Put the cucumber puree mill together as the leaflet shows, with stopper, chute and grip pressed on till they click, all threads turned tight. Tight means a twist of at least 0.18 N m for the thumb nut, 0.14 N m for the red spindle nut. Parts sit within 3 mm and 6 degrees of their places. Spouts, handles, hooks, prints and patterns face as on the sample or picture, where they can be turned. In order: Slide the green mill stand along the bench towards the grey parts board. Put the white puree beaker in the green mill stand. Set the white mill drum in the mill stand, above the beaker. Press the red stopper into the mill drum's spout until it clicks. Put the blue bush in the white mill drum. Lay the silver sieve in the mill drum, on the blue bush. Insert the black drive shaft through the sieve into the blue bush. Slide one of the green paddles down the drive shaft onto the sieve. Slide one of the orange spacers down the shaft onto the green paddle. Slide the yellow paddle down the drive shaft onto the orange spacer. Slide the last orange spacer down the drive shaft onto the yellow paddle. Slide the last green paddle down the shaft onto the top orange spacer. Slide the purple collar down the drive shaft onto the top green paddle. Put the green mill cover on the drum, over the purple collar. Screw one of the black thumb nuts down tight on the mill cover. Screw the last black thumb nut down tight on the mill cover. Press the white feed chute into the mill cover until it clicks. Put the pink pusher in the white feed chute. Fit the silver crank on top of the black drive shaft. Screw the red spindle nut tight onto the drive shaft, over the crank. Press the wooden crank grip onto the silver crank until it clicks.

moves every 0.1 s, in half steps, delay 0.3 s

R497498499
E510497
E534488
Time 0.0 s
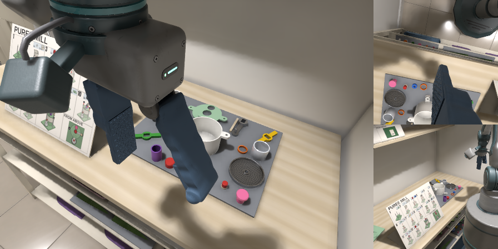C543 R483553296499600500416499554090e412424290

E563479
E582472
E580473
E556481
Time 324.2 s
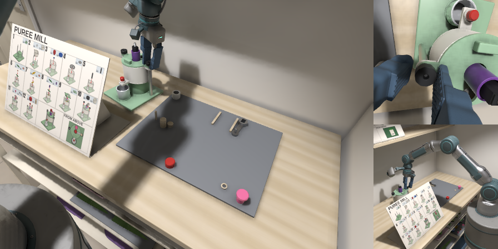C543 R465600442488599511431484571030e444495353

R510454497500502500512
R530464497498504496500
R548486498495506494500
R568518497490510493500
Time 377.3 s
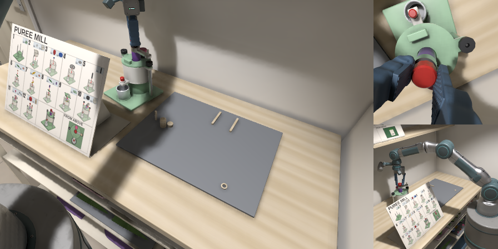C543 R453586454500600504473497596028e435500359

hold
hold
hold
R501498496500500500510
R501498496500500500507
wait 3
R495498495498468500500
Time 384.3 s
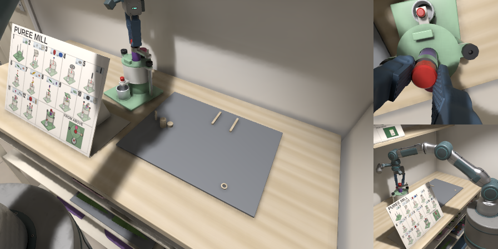C543 R453587454501600500466500594027e434502361

R501498496
hold
hold
hold
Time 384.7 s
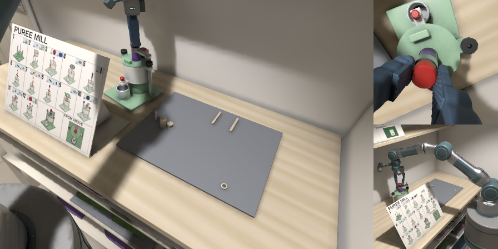C543 R453587454501600500472501596027e435503361

R501498496500500500510
R501498496500500500508
hold
hold
R499496496500496500500
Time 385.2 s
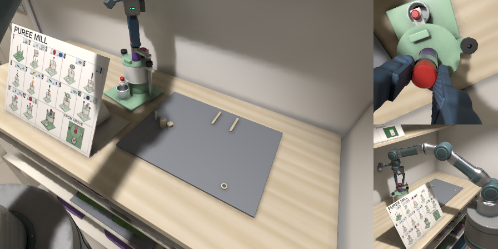C543 R453587454501600500472501596038e435503362

R493494494500460500500
R486492490500414500500
R484492487500388500500
R487494484500382500500
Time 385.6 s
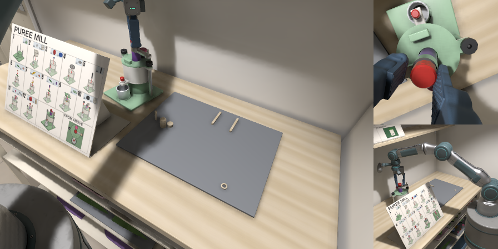C543 R453587454501600499462501592036e434503362

R493496481500380500500
R498496480500380500500
R499498479498382501500
R502498480498382500500
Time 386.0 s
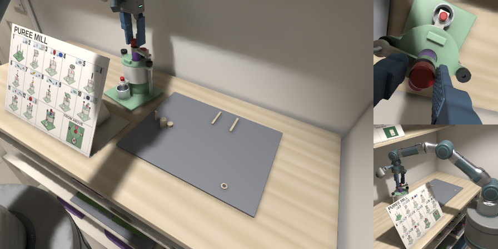C543 R450586451501600500405501532036e433499359

R506496481498380500500
R510496483500380500500
R514496485500382500500
R516496487499382499500
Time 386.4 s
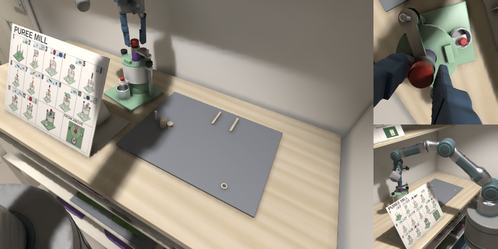C543 R450586448500600500415500447036e433496356

R516498492499380498500
R517498494499380498500
R518498498500382498500
R518498502498382500500
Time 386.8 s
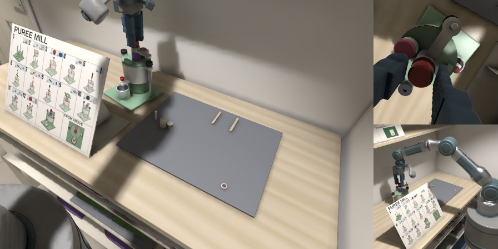C543 R453586446500600501488501401036e434495355

R512500508498380499500
R509500512501384498500
R503498508501420499500
R501496502502468499482
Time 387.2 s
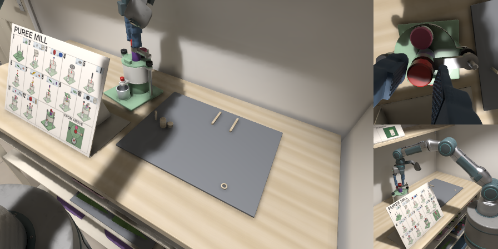C543 R457586447499600499569500428036e436497357

hold
R500498496
hold
R502498495500500500500
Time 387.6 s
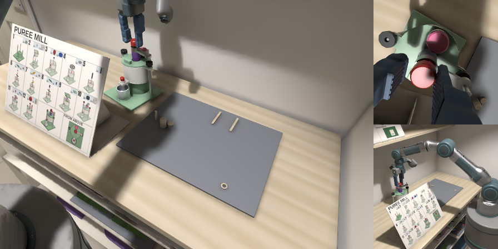C543 R457586449500600500590500456031e436498358

hold
hold
hold
R497498490501550502500
R494498487501598502500
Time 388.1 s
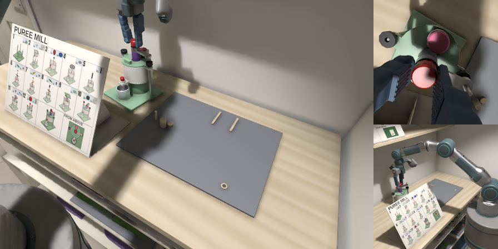C543 R457586449500600500590500456028e436498358

R491498487501620502500
R489498489500620503500
R489498491501620503500
R487498494501620503500
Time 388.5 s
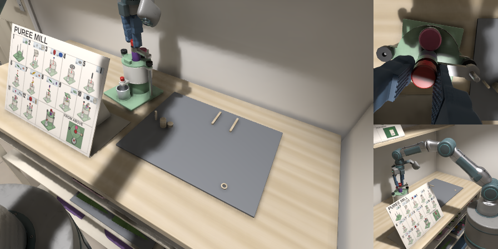C543 R455586447501600500552500415028e435497356

R488498497502620502500
R490498499502620502500
R492498501503620503500
R493498504504614502500
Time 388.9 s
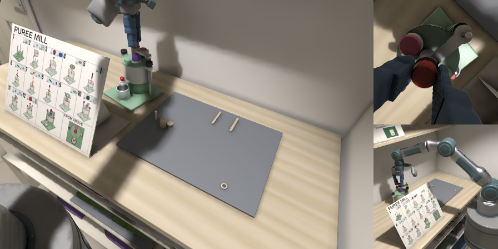C543 R452586447501600499467499406028e434496356

R497498500503588500500
R499498497503558499500
R502498496502544501500
R501498496500542500500
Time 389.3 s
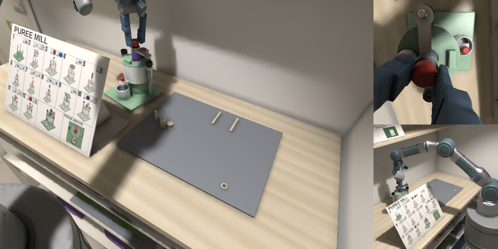C543 R450586449500600500410500457028e433497358

R501498496500540500500
R501498496500540500500
R503498496500540500500
R502498496500540500500
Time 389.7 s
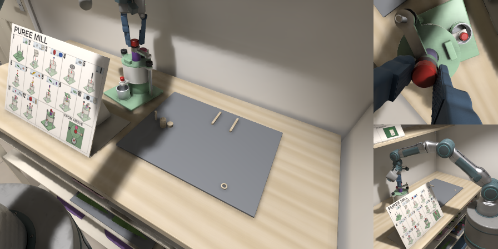C543 R450586450500600500401500486028e433498358

R502498496500540500500
R504498496500542500500
R503498495500542500500
R503498495500546500500
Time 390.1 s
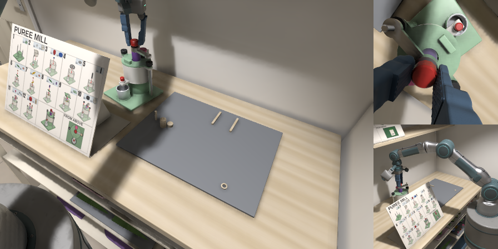C543 R450586451500600500401500515028e433499359

R506498498500572500500
R509498501500602500500
R512498500500618500500
R511498498500612500500
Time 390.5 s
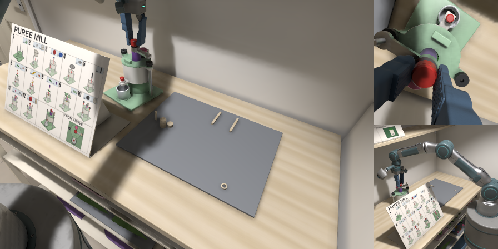C543 R451586453500600500414500552028e434500360

R508498496500572500500
hold
R500498492500504500500
hold
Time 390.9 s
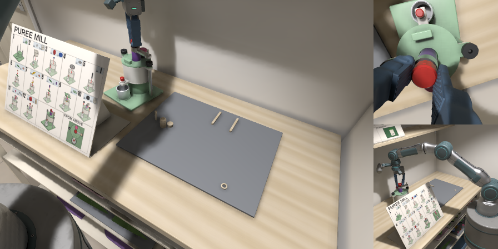C543 R453586454500600500471500596028e435503361

R501498496
hold
hold
hold
hold
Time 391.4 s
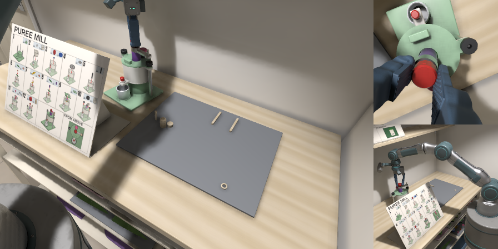C543 R453586454500600500473500596028e435503362

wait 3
R501498496500500500510
R501498496500500500508
hold
hold
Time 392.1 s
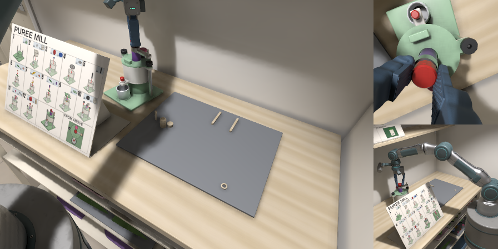C543 R453587454500600499472501596028e435503362

hold
R495496495500470500500
R488492490500422500500
R484492486500390500500
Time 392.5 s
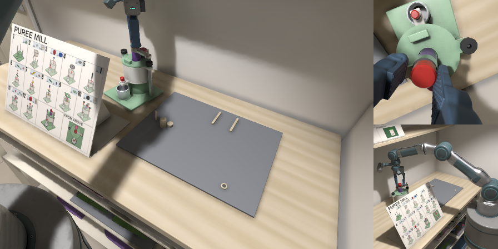C543 R453587454500600499472501596036e435504362

R485492482500380500500
R491496483500380500500
R496496483500380500500
R499498481500380500500
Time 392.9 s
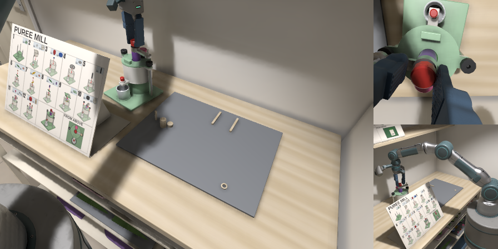C543 R450586452501600500417501556036e433501360

R503496479500382500500
R506496478500382500500
R510498482498382499500
R513498485498380499500
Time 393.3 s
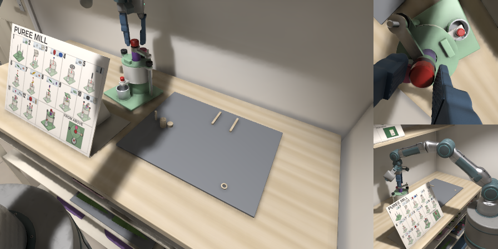C543 R450586449500600501404501471036e433497357

R515496487499380499500
R515496490500382500500
R517498493499382498500
R518498499500380498500
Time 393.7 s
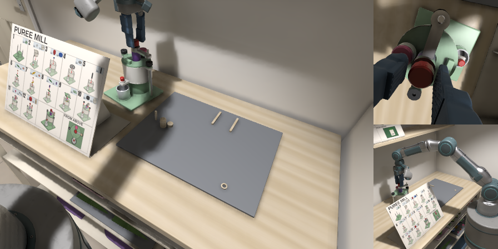C543 R452586446500600501462501407036e434495355

R518498503498380498500
R515498506498382499500
R509500509500382500500
R503500508501412498500
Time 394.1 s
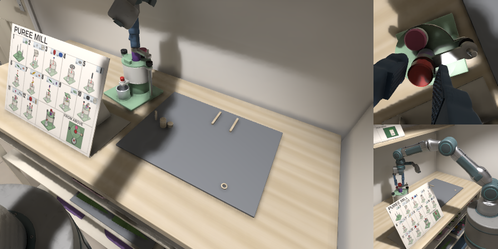C543 R456586446500600500548500412036e436496356

R501498502502460499482
R499496498502490499500
R501496497
hold
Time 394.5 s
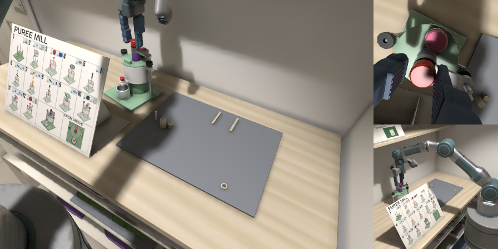C543 R457586448499600500590500456036e437498358

hold
hold
hold
hold
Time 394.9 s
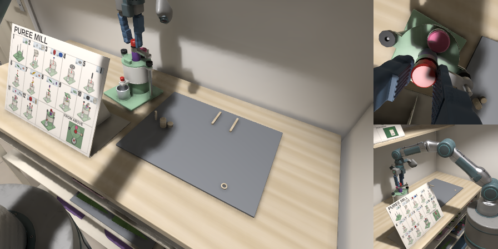C543 R457586448500600500590500457028e436498358

R498496492501550502500
R494496487501600502500
R492496488501620502500
R490496490501620501500
R491496492502622501500
R489496494501622503500
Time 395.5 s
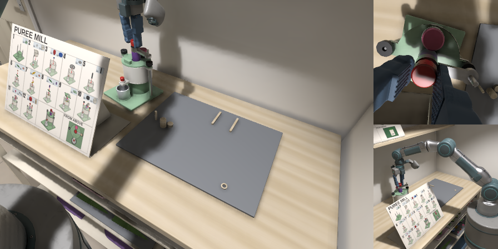C543 R455586447500600500562500421028e435497357

R490496497502622502500
R492496499502622502500
R494496502503622501500
R495496503503620501500
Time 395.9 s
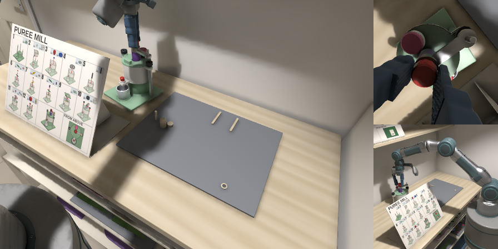C543 R452586447500600499478499402028e434496356

R499496504503622500500
R499496504503616499500
R502496501501590498500
R503496496500560500500
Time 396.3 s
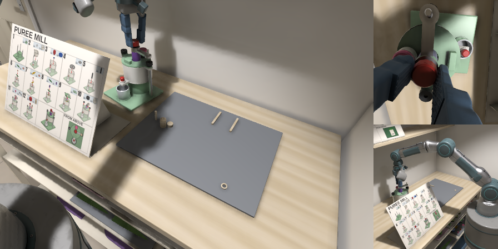C543 R450587449500600500411500454028e433498358

R504496494500546500500
R504496494500542500500
R503496493500542500500
R503496495500548500500
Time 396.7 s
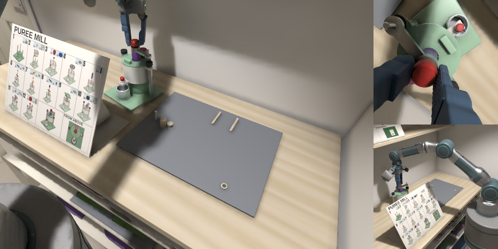C543 R450587451500600500401500511028e433499359

R505496496500574500500
R508496499500598500500
R507496496500586500500
R505496493500560500500
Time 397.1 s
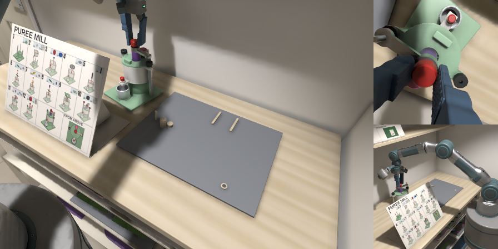C543 R451587452500600500410500543028e434500360

R504496493500546500500
R503496492500542500500
R502496492499542502500
R504496493499538502500
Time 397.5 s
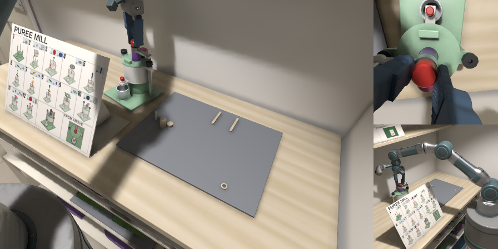C543 R452587454500600500446500584028e434502361

R501496492500524500500
R499496491500510500500
hold
hold
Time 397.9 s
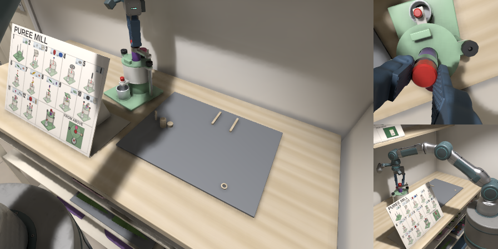C543 R453587454500600500470500595028e435502361

R499496496500500500500
hold
hold
hold
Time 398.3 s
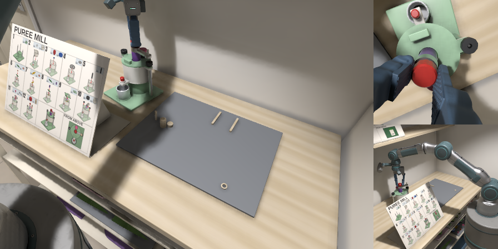C543 R453587454500600500472500596028e435503361

R501498496
hold
hold
hold
R501498496500500500510
